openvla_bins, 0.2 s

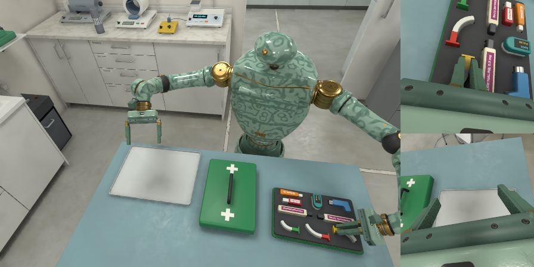R -224 30 948, 5 100 -8, -100 5 0, 110. L 515 352 874, -70 36 62, 23 -70 67, 11. Base. Camera 931, -4 -70 -72

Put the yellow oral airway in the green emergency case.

128 128 128 128 128 128 255 128 128 128 128 128 128 65 128 128 128
